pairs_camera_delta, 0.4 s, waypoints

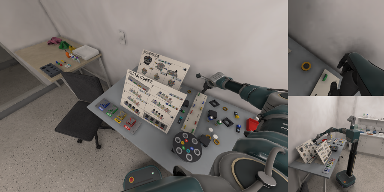R 480 -50 802, 0 63 78, 53 -66 53, 25, tips 16 19 107, 16 75 107, 6 43 74, -10 40 66, -21 39 59. Base. Head -14 51. Camera 679, 0 -63 -78

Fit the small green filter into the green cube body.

position x=+0 y=+24 z=+30 rotation rx=-0.1 ry=+1.4 rz=+1.1 grip=+1 thumb thumb_x=+0 thumb_y=+0 thumb_z=+0 index index_x=+0 index_y=+0 index_z=+0 middle middle_x=+0 middle_y=+0 middle_z=-1 ring ring_x=+0 ring_y=+0 ring_z=+0 little little_x=+0 little_y=+0 little_z=-1 | base forward=+0 left=+0 turn_left=+0.0
